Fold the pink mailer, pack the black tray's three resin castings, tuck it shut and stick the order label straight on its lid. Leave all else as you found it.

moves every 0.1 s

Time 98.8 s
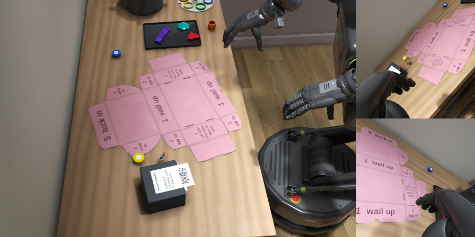C552 R557710496500600500402500519096t515488623i521606624m504606625r487607622l472604602e592662571 L590697412500600500598500481096t515512623i521394624m504394625r487393622l472396602e663688361

R500499501 L500499501
R501496501 L501496501e505495501
R502488501500500501500e503492498 L502488501500500501500e511483502
R502478501e505483498 L503479501e515470502
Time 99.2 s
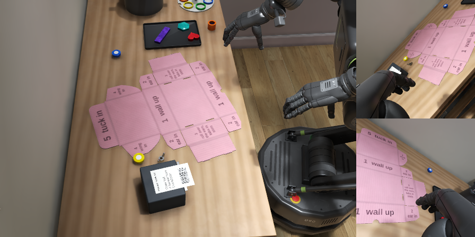C552 R557707496499600500402499519096t515488623i521606624m504606625r487607622l472604602e592661571 L590694412500600500598500480096t515512623i521394624m504394625r487393622l472396602e665686361

R502471501e508476498 L503472501e514462501
R502468501e509474497 L502469501e509460500
R500471501e508475497 L500470501e506463500
R499476501e506478498 L498475501e504468499
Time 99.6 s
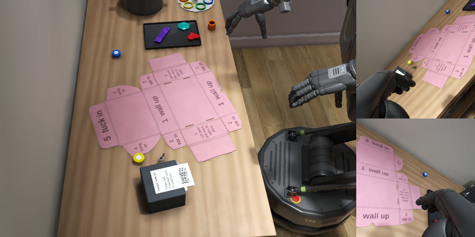C552 R558695496499600500402499519096t515488623i521606624m504606625r487607622l472604602e596651570 L591683412499600500598501480096t515512623i521394624m504394625r487393622l472396602e668671361

R498480501e505479498 L498478501e504470499
R499481501e505480498 L498479501e504470499
R499485501e504482498 L499484502e506470499
R499493502500500499500 L499492502500500499500e505480500
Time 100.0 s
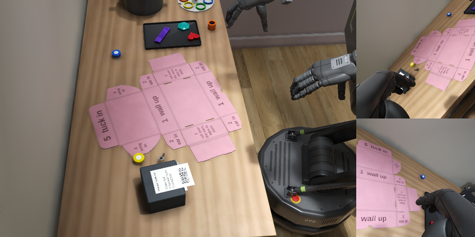C552 R557689496499600500402499519096t515488623i521606624m504606625r487607622l472604602e598643570 L591676412499600500598501480096t515512623i521394624m504394625r487393622l472396602e670659361

Le503491501
hold
hold
hold
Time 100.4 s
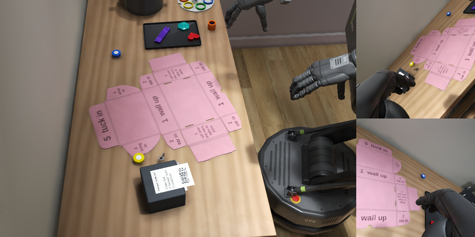C552 R557689496500600500402500519096t515488623i521606624m504606625r487607622l472604602e598643570 L590677412500600500598500480096t515512623i521394624m504394625r487393622l472396602e671657361

L500498501
B501501505
R500499501 B505502518
L499499501 B509505536
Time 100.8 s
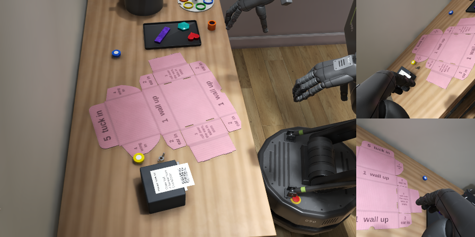C552 R556689493500600500401500516096t515488623i521606624m504606625r487607622l472604602e595643568 L592676409500600500599500484096t515512623i521394624m504394625r487393622l472396602e672657361

B513507552
B516509560
B516509561
B514508554
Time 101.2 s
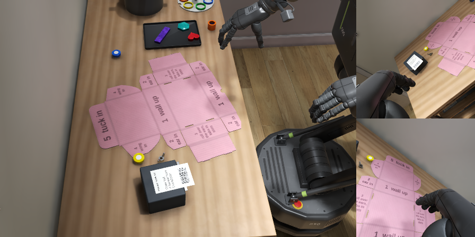C552 R550690471500600501400500499096t515488623i521606624m504606625r487607622l472604602e577643553 L600676395500600500600500501096t515512623i521394624m504394625r487393622l472396602e687657361

B510505540
B505503521
hold
hold
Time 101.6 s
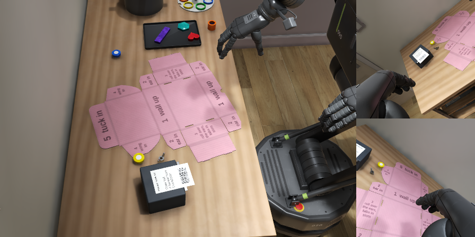C552 R549689464500600501400500493096t515488623i521606624m504606625r487607622l472604602e569643545 L603676391500600500600500506096t515512623i521394624m504394625r487393622l472396602e694656362

hold
hold
hold
hold
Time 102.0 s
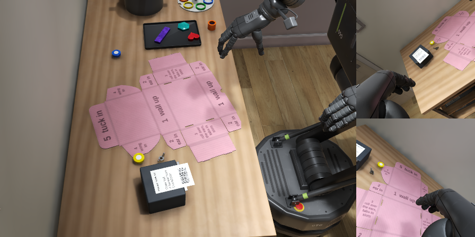C552 R549689464500600500400500493096t515488623i521606624m504606625r487607622l472604602e570643545 L603676391500600500600500506096t515512623i521394624m504394625r487393622l472396602e694657362

L498499501
L496499500
L492499498501500500500e491505493
L487499495502499501500e484510489
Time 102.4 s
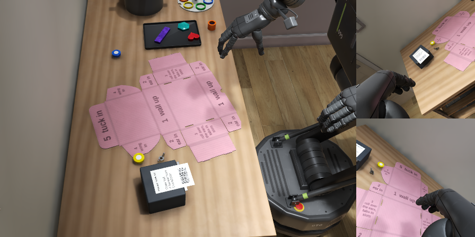C552 R550689464500600500400500493096t515488623i521606624m504606625r487607622l472604602e570643545 L602676390500600501600500506096t515512623i521394624m504394625r487393622l472396602e692657361

L481499493503499501500e478511486
L477500492504498501500e473512485
L472502492504498501500e468515483
L468503493505497500500e462518482
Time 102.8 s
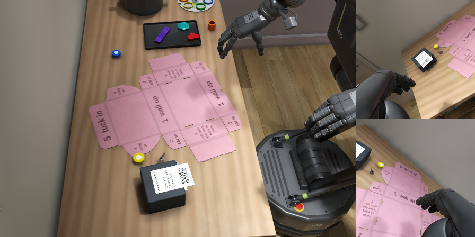C552 R549689464500600500400500493096t515488623i521606624m504606625r487607622l472604602e570643545 L592677387499600506600501509096t515512623i521394624m504394625r487393622l472396602e682662355

L463505493505497500500e458517484
L458507495505497499500e452519485
L455510497504496499500e448519488
L452513501504496498500
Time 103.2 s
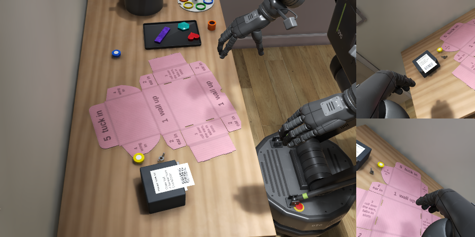C552 R549689464500600500400500493096t515488623i521606624m504606625r487607622l472604602e570643545 L576680385500599513599498514096t515512623i521394624m504394625r487393622l472396602e663669349

L450515505503496497500
L448518510503495496500
L448519515502495496500e436518507
L448520521501495496500e440515511
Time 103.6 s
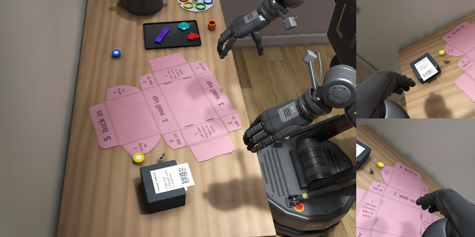C552 R549689464500600501400500493096t515488623i521606624m504606625r487607622l472604602e570643545 L556688388505598518598492519096t515512623i521394624m504394625r487393622l472396602e639677349

L450520525499495496500
L453520530498495496500
L456519533497495496500
L460518535496496496500
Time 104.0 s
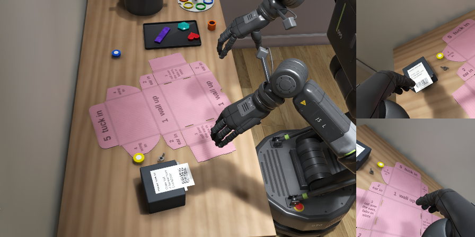C552 R549689464500600501400500493096t515488623i521606624m504606625r487607622l472604602e570643545 L538696399510598516596486526096t515512623i521394624m504394625r487393622l472396602e616682357

L465517536496496497500
L470515536495496498500
L474512535495497499500e463507530
L479510533495497499500
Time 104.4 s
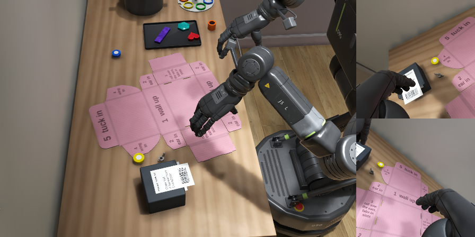C552 R549689464500600501400500493096t515488623i521606624m504606625r487607622l472604602e570642545 L526702413512599510594485531096t515512623i521394624m504394625r487393622l472396602e599684368

L483509530496498499500
L487506525496498500500
L490504520497498500500
L494502515497499500500
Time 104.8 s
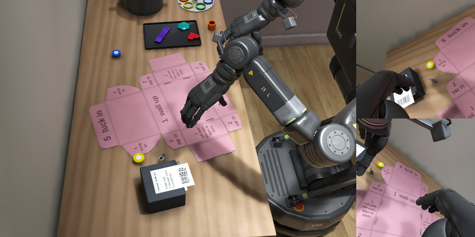C552 R549689464500600500400500493096t515488623i521606624m504606625r487607622l472604602e570642545 L520705421513599506593485535096t515512623i521394624m504394625r487393622l472396602e590685377

L497501509
hold
hold
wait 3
L502497502
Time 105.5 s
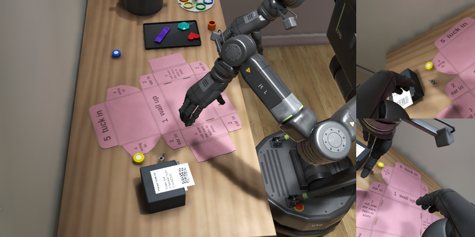C552 R549689464500600500400500493096t515488623i521606624m504606625r487607622l472604602e570642545 L520705423513599505593486535096t515512623i521394624m504394625r487393622l472396602e589685379

L502497503
hold
hold
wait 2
R502500500499500499500
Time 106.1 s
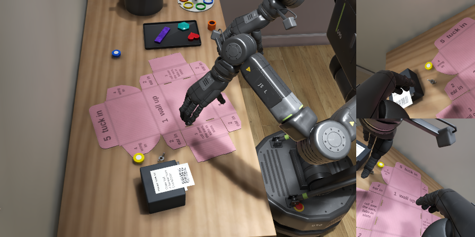C552 R549689464500600500400500493096t515488623i521606624m504606625r487607622l472604602e570643545 L520705423513599505593486535096t515512623i521394624m504394625r487393622l472396602e589685379

R505502498497501497500
R509506494494502493500
R514510490490502488500e496510502
R518512485486504483500
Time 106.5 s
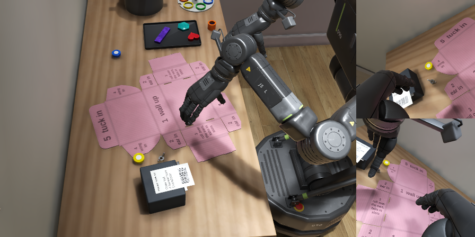C552 R552692461508599493400508495096t515488623i521606624m504606625r487607622l472604602e569645545 L520705423513599505593486535096t515512623i521394624m504394625r487393622l472396602e589685379

R524513481483506478500
R529512477480508474500e492526504
R533509474477510469500e492529505
R535502472476513463500e492533505
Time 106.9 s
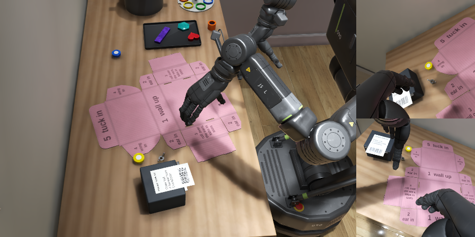C552 R562696453534590471406535498096t515488623i521606624m504606625r487607622l472604602e566654547 L520705423513599505593486535096t515512623i521394624m504394625r487393622l472396602e588685379

R536494471475516457500e493537507 L501497501
R535484470474520451500e494543506
R529475472474523445500e496547508
R519466476476524438500e498551509
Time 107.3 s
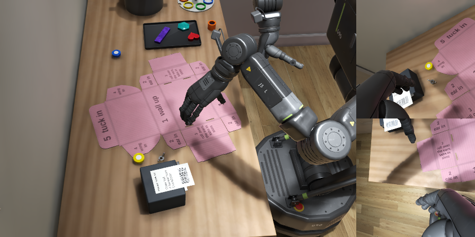C552 R576692440563544436441580497096t515488623i521606624m504606625r487607622l472604602e563670549 L520704423513599505593486535096t515512623i521394624m504394625r487393622l472396602e589685379

R504457481478525432500e502553510
R487453488480526426500e505556510
R469455498482526421500e510558511
R450463508484524416500e514560512
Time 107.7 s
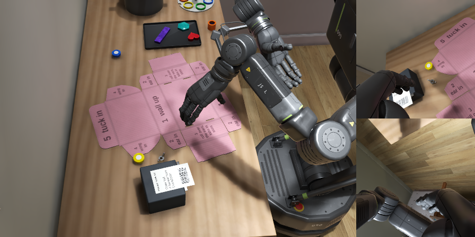C552 R573671432533462414535590473096t515488623i521606624m504606625r487607622l472604602e565690553 L520705423513599505593486535096t515512623i521394624m504394625r487393622l472396602e589685379

R431475518484521412500e519559512
R415492528484519409500
R400509536483519411500
R390522542483523420500
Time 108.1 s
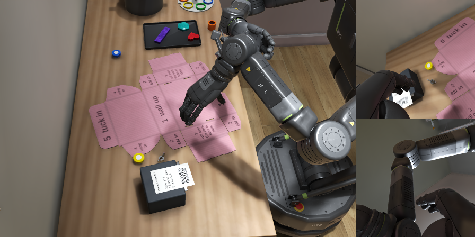C552 R539665441451455425583501445096t515488623i521606624m504606625r487607622l472604602e572710558 L520705423513599505593486535096t515512623i521394624m504394625r487393622l472396602e589685379

R386528546485528433500
R389530549490531445500
R397533554494532453500e494486504
R408535559497532456500e491481503
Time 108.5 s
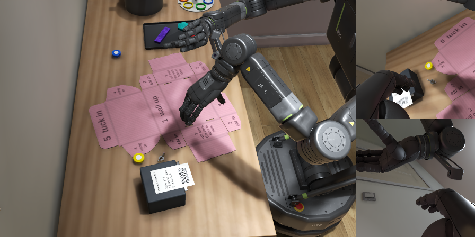C552 R494679460410504458532440426096t515488623i521606624m504606625r487607622l472604602e574712560 L520705423513599505593486535096t515512623i521394624m504394625r487393622l472396602e589685379

R424540562499531458500
R440542564499529459500
R455543564499528460500e493482500
R469541562498526461500e493483499
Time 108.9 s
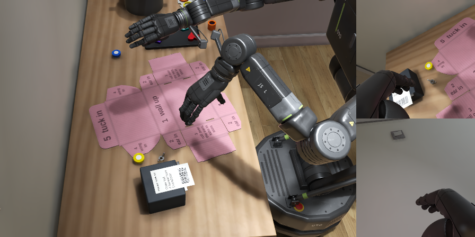C552 R469698485416554492468439428096t515488623i521606624m504606625r487607622l472604602e571704561 L520705423513599505593486535096t515512623i521394624m504394625r487393622l472396602e589685379

R482539557498523462500
R494536551498520464500
R504531545498517466500
R511526538497515469500
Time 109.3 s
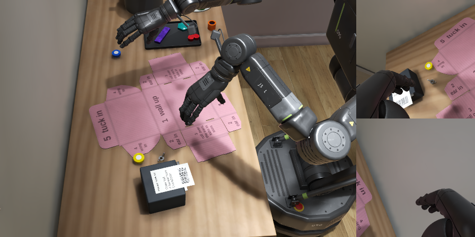C552 R466714506452587509425464444096t515488623i521606624m504606625r487607622l472604602e569698561 L520705423513599505593486535096t515512623i521394624m504394625r487393622l472396602e589685379

R516520533497513471500e496485500
R519515527497511473500e496485500
R520511522497509476500e497486500
R519508518497507479500e498489499
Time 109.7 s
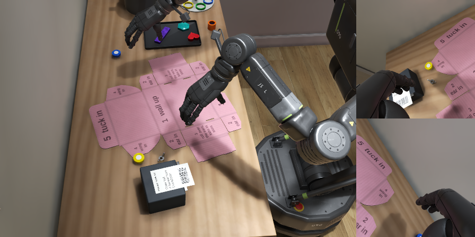C552 R474722517488599509409493458096t515488623i521606624m504606625r487607622l472604602e567693562 L520705423513599505593486535096t515512623i521394624m504394625r487393622l472396602e589685379

R518504514497506483500e498490500
R516502511497504486500
R513501508498503489500
R510500505499502492500
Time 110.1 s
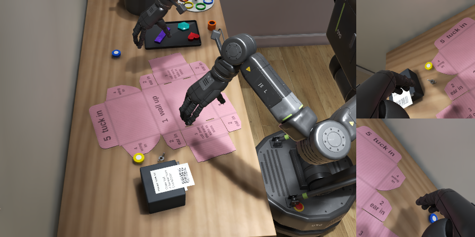C552 R481724521508599506407510464096t515488623i521606624m504606625r487607622l472604602e567691562 L520705423513599505593486535096t515512623i521394624m504394625r487393622l472396602e589685379

R507499502499501495500
hold
hold
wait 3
R502498501
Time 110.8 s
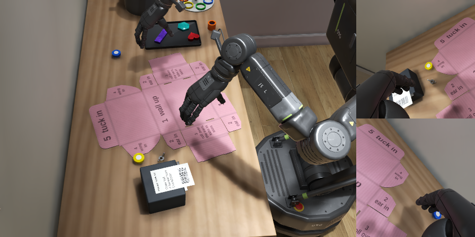C552 R482724522513599505407514465096t515488623i521606624m504606625r487607622l472604602e567690562 L520705423513599505593486535096t515512623i521394624m504394625r487393622l472396602e589685379

hold
R502498501
hold
hold
R501515501t500505501i500495501m500494500r500494500l500496502 L501512500t500495501i500505501m500506500r500506500l500504502
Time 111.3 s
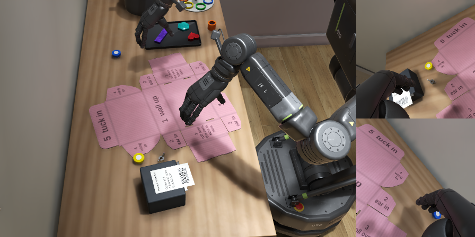C552 R483723522513599505407514465096t515488623i521606624m504606625r487607622l472604602e567690562 L520705423513599505593486535096t515512623i521394624m504394625r487393622l472396602e589685379

R501532501t500511501i500489501m500489500r500489500l500492504 L501528500t500489501i500511501m500511500r500511500l500508504
R501545501t500511501i500488501m500488500r500488500l500492504 L501545500t500489501i500512501m500512500r500512500l500508504
R501542500t500507501i500495500m500501500r500494500 L501553500t500493501i500505500m500499500r500506500
R501528499t500511501i500495501m500498500r500494500l501495502 L502559500t500489501i500504501m500502500r500506500l500505502
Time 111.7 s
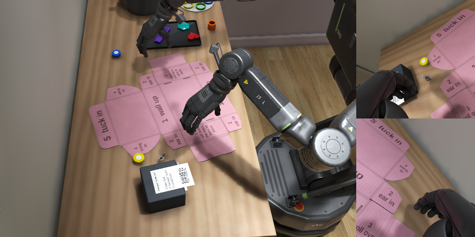C552 R483738522513599505407514465080t515499624i521594626m504596625r488595622l472596606e568697562 L520720423514599505593486535080t515501625i521406626m504404625r488405622l472404606e592692377

Rt500502500i500498500m500497500r500498500 L502557500t500498500i500501500m500503500r500502500
R501499500t500502500i500497500m500495500r500497500 L502547501t500498500i500504500m500505500r500503500
Rt500499499m500495500 L501535500t500501499i500502499m500505500
Rt500509500i500497500m500498500 L501519501t500492500i500502500m500502500
